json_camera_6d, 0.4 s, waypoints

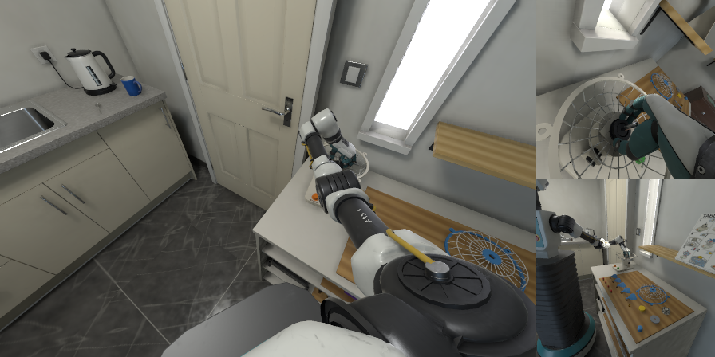R 306 -67 822, 0 66 75, 98 17 -14, 34, tips 17 21 124, 25 70 125, 6 71 125, -10 43 56, -22 42 50. Base. Head -26 47. Camera 705, 1 -67 -75
{"arm": {"position": [0.306, -0.067, 0.822], "rotation": [0.220, -0.728, 0.649, 0.975, 0.167, -0.143], "gripper": 0.034, "thumb": [0.017, 0.021, 0.124], "index": [0.025, 0.070, 0.125], "middle": [0.006, 0.071, 0.125], "ring": [-0.010, 0.043, 0.056], "little": [-0.022, 0.042, 0.050]}, "base": [0.000, 0.000, 0.000], "head": [-0.455, 0.822]}

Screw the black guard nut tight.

{"arm": {"position": [0.306, -0.064, 0.820], "rotation": [0.219, -0.724, 0.654, 0.976, 0.167, -0.142], "gripper": 0.047, "thumb": [0.015, 0.015, 0.124], "index": [0.024, 0.078, 0.126], "middle": [0.006, 0.077, 0.125], "ring": [-0.010, 0.040, 0.059], "little": [-0.021, 0.040, 0.055]}, "base": [0.000, 0.000, 0.000], "head": [-0.455, 0.821]}
